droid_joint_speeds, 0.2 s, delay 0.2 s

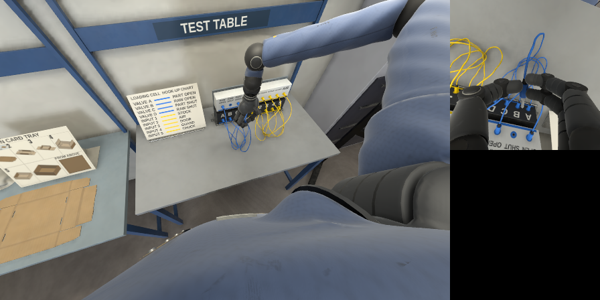R joints 103 51 -120 118 -69 -3 51, 653 -314 206, 2 -1 -100, -23 97 -1, 4, tips 0 -15 159, 15 9 160, -15 12 161. Torso joints 898. Base. Head -17 57. Camera 124 -28 850, 51 -15 -84, -29 -96 0

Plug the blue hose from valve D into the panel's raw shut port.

[-0.15, -0.27, 0.03, -0.56, 0.08, 0.13, 0.07, 1.00, 0.000, 0.000, 0.000, 0.000, 0.000, 0.000, 0.000, 0.000, 0.000, 0.001, 0.000, 0.000, 0.00, 0.00, 0.00]
